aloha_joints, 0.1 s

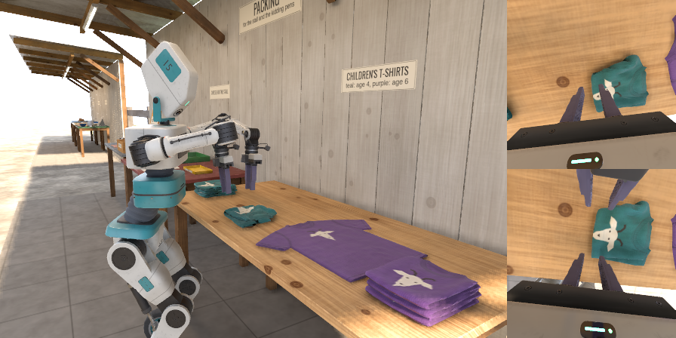R joints 103 -1 -94 103 -84 84 74, 328 80 119, 11 0 -99, 50 -87 6, 36. L joints 110 39 -110 104 -71 76 90, 439 144 119, -4 -10 -99, 51 -86 6, 36. Torso joints 296. Base. Camera 461 -1517 506, 0 98 -18, 100 0 0
[1.928, 0.675, -1.914, 1.812, -1.238, 1.332, 1.579, 0.28, 1.805, -0.026, -1.644, 1.803, -1.462, 1.472, 1.296, 0.28, 0.296, 0.000, 0.000, 0.000]

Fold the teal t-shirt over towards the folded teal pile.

[1.963, 0.596, -1.906, 1.740, -1.187, 1.394, 1.583, 0.28, 1.822, 0.038, -1.605, 1.829, -1.432, 1.484, 1.254, 0.28, 0.297, 0.000, 0.000, 0.000]
